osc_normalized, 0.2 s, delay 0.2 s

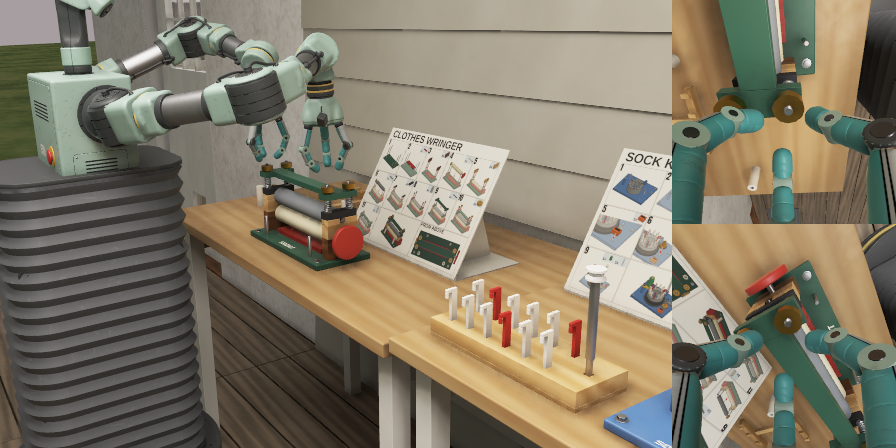R 453 -379 236, 7 0 -100, -49 87 -3, 39, tips 0 -28 147, 24 14 147, -24 14 147. L 450 -78 213, 2 2 -100, -91 -42 -3, 37, tips 0 28 146, 22 -15 146, -22 -14 146. Base. Camera -364 -1762 566, 50 82 -28, 85 -52 -3

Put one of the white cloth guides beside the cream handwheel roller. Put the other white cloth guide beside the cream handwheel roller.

[0.078, 0.104, 0.076, -0.074, -0.054, 0.545, 0.45, 0.000, 0.000, 0.000, 0.000, 0.000, 0.000, 0.000, 0.000, 0.000, 0.130, 0.310, -0.118, 0.063, -0.086, 0.077, 0.42, 0.000, 0.008, 0.006, 0.000, 0.000, 0.000, 0.000, 0.000, 0.000, 0.000, 0.000, 0.000]
